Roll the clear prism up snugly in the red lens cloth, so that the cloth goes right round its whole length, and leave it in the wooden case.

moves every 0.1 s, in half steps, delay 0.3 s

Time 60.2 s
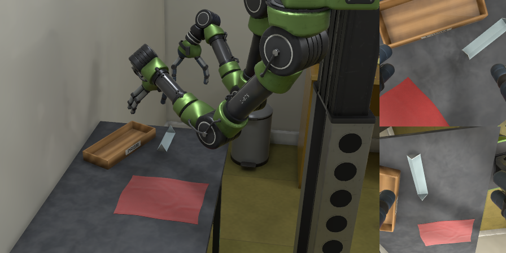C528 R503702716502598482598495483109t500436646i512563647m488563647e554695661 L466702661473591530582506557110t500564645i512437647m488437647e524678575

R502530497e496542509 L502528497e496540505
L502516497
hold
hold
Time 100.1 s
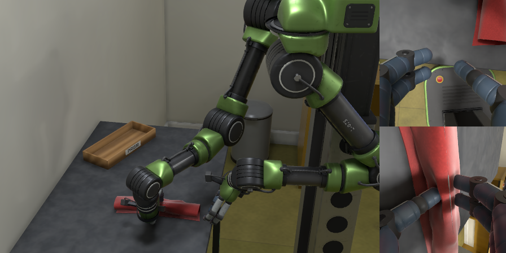C528 R477748579513553584508415552011t500490642i512517647m488518646e528690604 L519737556453588507515500599024t500521646i512480647m488480647e628681533

R496500475466500505500i500494498
R498488483466500505500t500501500i500493499m500495499
R499472492469500504500i500496499
R501470496478500503500t500503499i500497499m500497499
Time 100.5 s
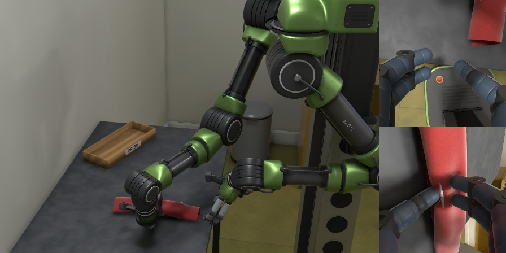C528 R476748573512560579509420559012t500487644i512515646m488516646e528691605 L519737556453588507515500599024t500521646i512480647m488480647e628681533

Rt500497502i500504501m500502501
hold
hold
Ri500502501
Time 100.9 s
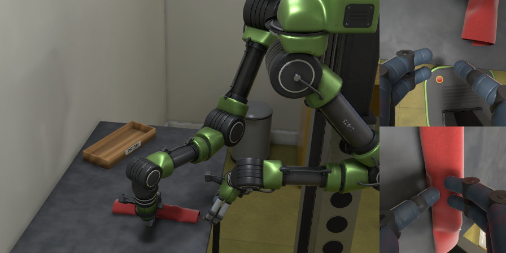C528 R476745571510572568511431571005t500489643i512510645m488511645e531694609 L519737556453588507515500599024t500521646i512480647m488480647e628681533

hold
hold
hold
hold
hold
